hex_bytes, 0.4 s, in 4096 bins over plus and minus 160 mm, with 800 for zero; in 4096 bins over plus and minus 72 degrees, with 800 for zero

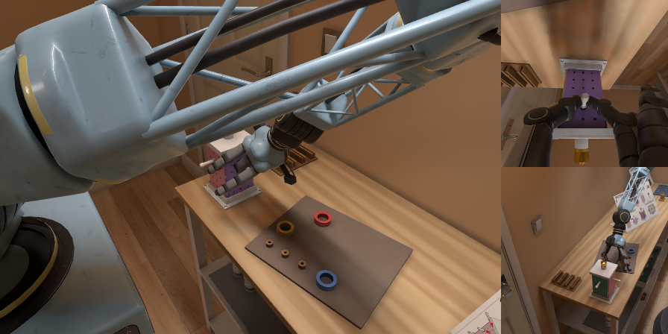R -20 512 735, -41 76 50, -80 -4 -60, 4, tips 0 -15 175, 30 105 172, 0 12 177, -30 94 177. Base. Camera 1474, -2 57 82, 100 3 0

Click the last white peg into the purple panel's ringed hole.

7C6809838800800800FFF800800800800800800800800800800800800800800800
